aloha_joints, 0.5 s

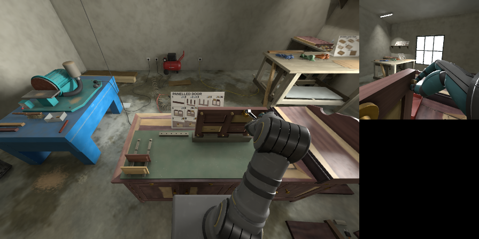R joints 28 28 0 108 36 -39 21, 561 -329 309, 77 -26 -58, 1 -91 42, 3, tips 15 27 104, 13 48 105, 5 38 53. Torso joints 582. Base. Head 0 45. Camera 23 158 806, 71 0 -71, 0 -100 0
[0.490, 0.496, -0.008, 1.883, 0.626, -0.681, 0.368, 0.04, 0.015, 0.027, 0.104, 0.013, 0.048, 0.105, 0.005, 0.038, 0.053, 0.582, 0.000, 0.000, 0.000, 0.001, 0.786]

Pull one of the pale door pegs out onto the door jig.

[0.497, 0.479, -0.010, 1.907, 0.613, -0.683, 0.380, 0.00, 0.016, 0.055, 0.092, 0.019, 0.021, 0.090, 0.005, 0.038, 0.053, 0.582, 0.000, 0.000, 0.000, 0.001, 0.786]
